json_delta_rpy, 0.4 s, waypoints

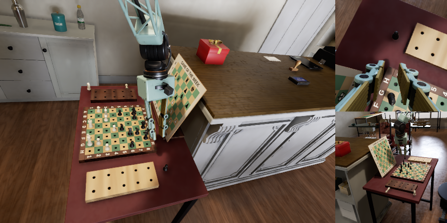R 443 -580 128, -32 -9 -94, -27 96 0, 30. Base. Camera 3 -395 662, 69 -32 -65, -27 -94 19

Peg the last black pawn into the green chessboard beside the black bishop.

{"arm": {"position": {"x": -98.8, "y": -23.9, "z": -33.8}, "rotation": {"roll": 4.9, "pitch": -16.6, "yaw": -0.5}}}
